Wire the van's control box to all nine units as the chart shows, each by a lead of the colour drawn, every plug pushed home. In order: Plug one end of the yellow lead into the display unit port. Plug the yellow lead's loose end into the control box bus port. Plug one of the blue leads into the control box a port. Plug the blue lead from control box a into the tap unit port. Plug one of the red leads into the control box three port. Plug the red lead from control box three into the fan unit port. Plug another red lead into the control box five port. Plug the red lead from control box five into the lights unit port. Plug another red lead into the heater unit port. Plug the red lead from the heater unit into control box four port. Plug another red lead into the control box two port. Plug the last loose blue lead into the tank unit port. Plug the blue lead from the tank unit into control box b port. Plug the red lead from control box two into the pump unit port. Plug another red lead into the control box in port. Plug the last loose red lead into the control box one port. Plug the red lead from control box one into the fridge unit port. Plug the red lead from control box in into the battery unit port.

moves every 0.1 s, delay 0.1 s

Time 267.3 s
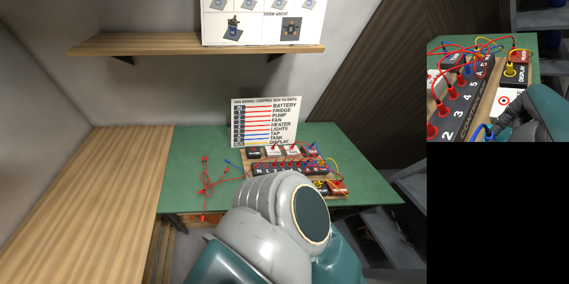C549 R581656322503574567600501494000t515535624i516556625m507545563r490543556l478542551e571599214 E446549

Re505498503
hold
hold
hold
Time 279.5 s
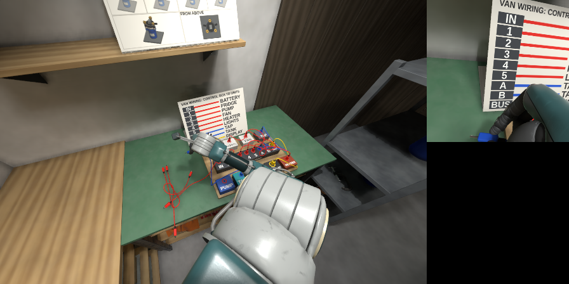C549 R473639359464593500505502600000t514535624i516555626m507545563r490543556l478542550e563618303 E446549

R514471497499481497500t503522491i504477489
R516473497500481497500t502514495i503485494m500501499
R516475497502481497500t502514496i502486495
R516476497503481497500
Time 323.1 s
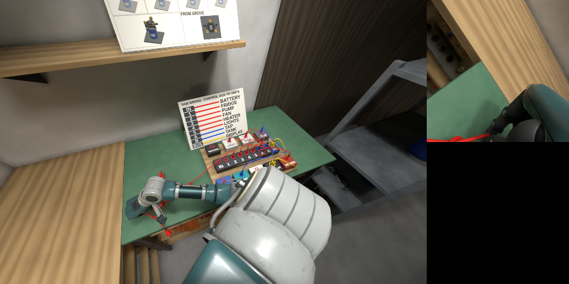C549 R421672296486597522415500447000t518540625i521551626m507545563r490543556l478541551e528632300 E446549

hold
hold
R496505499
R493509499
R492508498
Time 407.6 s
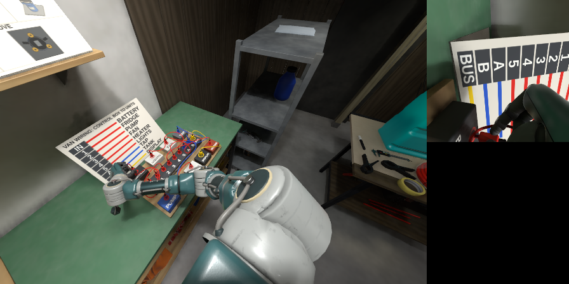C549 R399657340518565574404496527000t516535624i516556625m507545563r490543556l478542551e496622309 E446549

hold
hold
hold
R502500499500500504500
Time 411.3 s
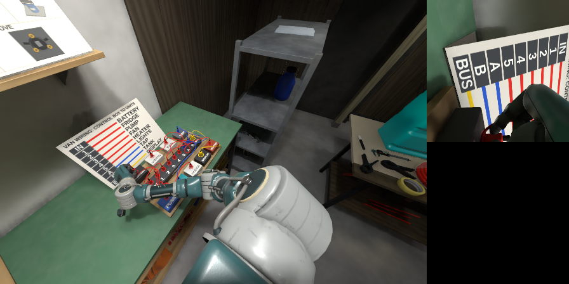C549 R399660341505566575407477527000t509538622i517557626m507545563r490543556l478542551e501625308 E446549

R504511501
hold
hold
hold
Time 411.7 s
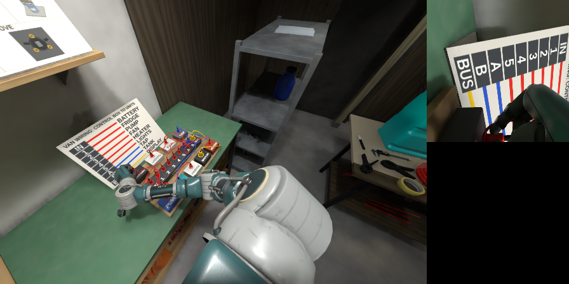C549 R399661341505566575407477527000t508539622i517557626m507545563r490543556l478542551e501625308 E446549

R503506501t510523490i505470485m500500501r500499501
R503502501t508510497i502485493m500498503r500498503l500500502
R503502501t507494501i499503498m500500506r500497508l501497505e501498504
R503501500t507489502i499509499m500499506r500499505l501496506
R502495495t507488502i499510500r500499503l501498506
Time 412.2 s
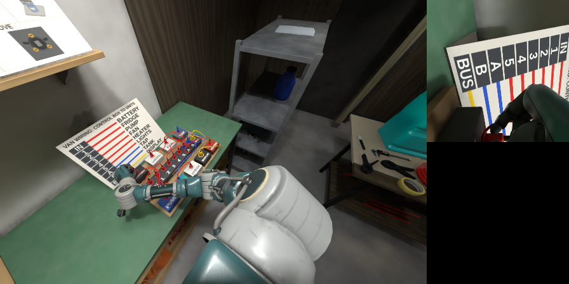C549 R399661340506567574406478527000t509537623i516558625m507544566r490541559l478541553e502625308 E446549

R502484489t504490501i499509500m500500502r500500502
R503466488500500499500t502493501i499507501m500500502
R506453493499500498500t500497500i499503500r500500502l500500501
R511449501499500497500t498501500i500499500m499500502r500500502e501490516
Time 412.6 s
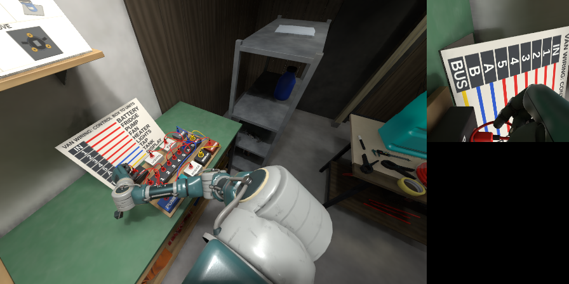C549 R400654337506567574406479527017t517525624i515569625m507544571r490540564l479539559e503625308 E446549

R516451507499500496500t498503500i500497500m499500502r500500502e504488520
R522455514499500496500m500500502e508487521
R527460518499500496500i500498500m500500502e514486522
R532465523496500496500
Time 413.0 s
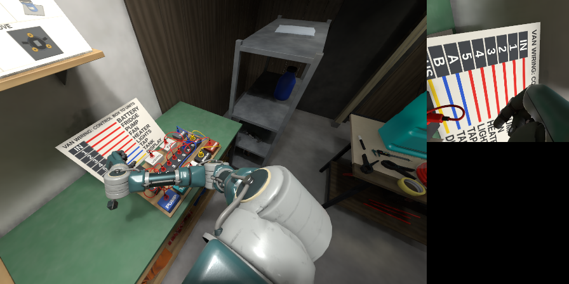C549 R407633340509568573405484527015t515526625i515568625m506543573r490540566l479539559e505620316 E446549

R535471527493501497500
R538477530491501498500
R539482532491500498500
R540486533491499498500
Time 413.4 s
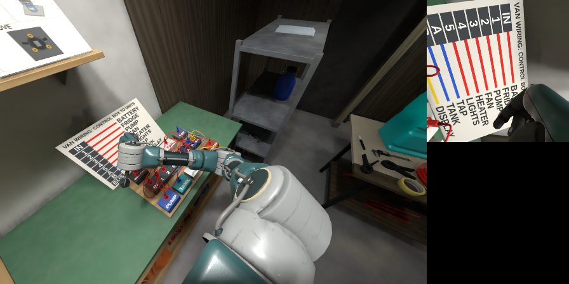C549 R422620352513574566405490529014t515527625i515567625m506543574r490540566l479539559e516614326 E446549

R540491533490500498500
R540494533490500499500
R541497533490499499500
R541499533491499499500
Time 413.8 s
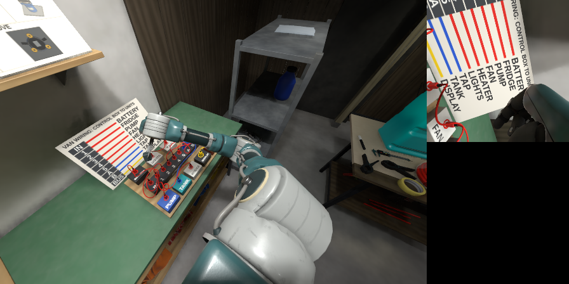C549 R440617367514582555404497529014t515527625i515567625m506543574r490540566l479539559e533606332 E446549

R539500531492500499500
R530501523495500499500
R518501514
R508501505
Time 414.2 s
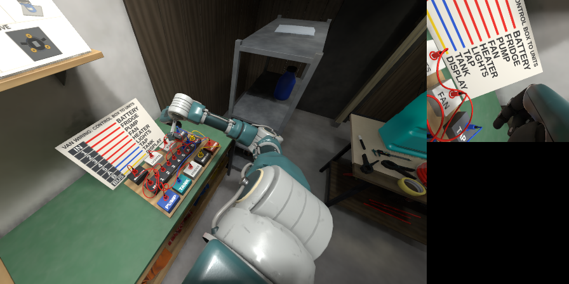C549 R455617380514588545404501528014t515527625i515567625m506543574r490540566l479539559e548597334 E446549

hold
hold
hold
hold
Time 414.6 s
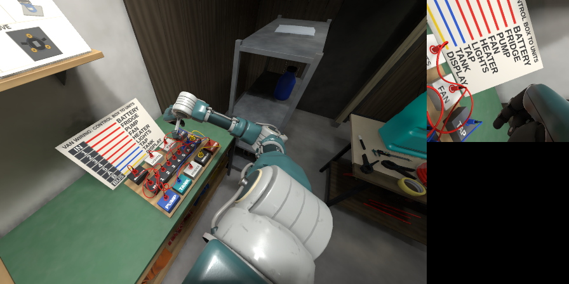C549 R458617381515588545404502528014t515527625i515567625m506543574r490540566l479539559e550596334 E446549

hold
hold
hold
hold
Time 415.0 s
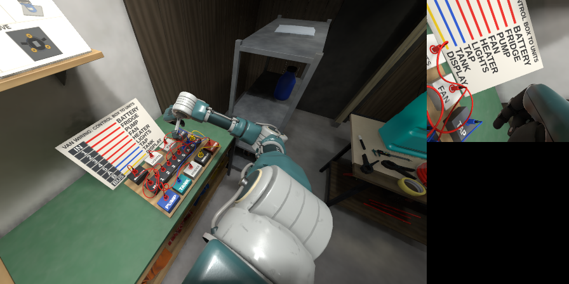C549 R458617381515588545404502528014t515527625i515567625m506543574r490540566l479539559e550596334 E446549

hold
hold
hold
hold
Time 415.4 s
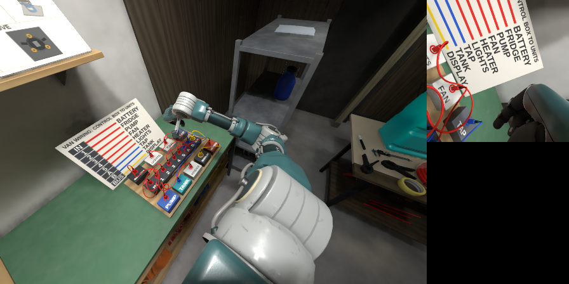C549 R458617381515588545404502528014t515527625i515567625m506543574r490540566l479539559e550596334 E446549

done
